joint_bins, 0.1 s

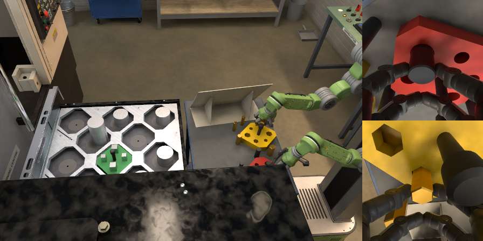R joints -12 -6 54 60 105 142 128, 507 -186 76, 1 -32 -95, 100 4 0, 18, tips 18 -17 146, 18 17 146, -18 6 142, -18 -6 142. L joints -6 -14 36 95 48 -119 -69, 507 118 79, 33 -17 -93, 47 89 0, 25, tips 19 19 147, 18 -22 147, -18 -6 141, -18 6 141. Torso joints 775. Base. Camera 1060 920 1302, -6 -68 -73, -100 6 2

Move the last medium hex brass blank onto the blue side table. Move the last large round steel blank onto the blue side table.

128 126 135 126 123 134 122 8 128 128 128 128 128 128 128 128 128 128 128 128 128 127 132 129 132 122 132 22 128 128 128 128 128 128 128 128 128 128 129 129 128 128 128 128
